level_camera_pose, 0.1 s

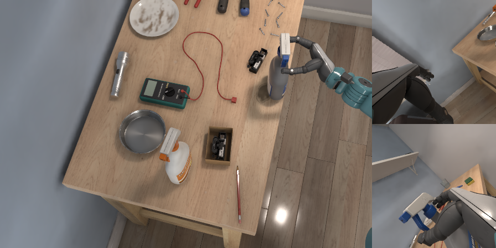R 181 1066 645, -100 0 7, 7 -2 100, 80, tips 15 -1 124, 21 94 125, 4 94 125. L -157 1015 20, 0 100 0, 96 0 -26, 96, tips 15 12 123, 21 -106 124, 4 -106 125. Camera 1275, -9 92 39, 100 10 0
R545766411400500507507498600080t500500500i500500500m500500500 L461754255500600500596500474096t500500500i500500500m500500500

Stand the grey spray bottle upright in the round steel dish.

R545766411400500507507498600076t500502500i500498501m500499500
